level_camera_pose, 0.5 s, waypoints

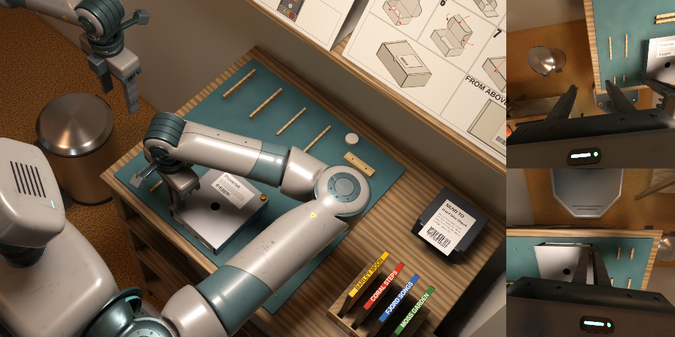R -129 1262 662, 1 100 0, -64 0 76, 12. L -256 1146 853, 0 100 0, 75 0 -67, 72. Base. Camera 1331, 3 86 51, 100 -3 0
R468816415501600500436500576012 L436786463500600500575500433072 B500500500

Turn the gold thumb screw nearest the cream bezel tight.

R468816415500600501509499600000
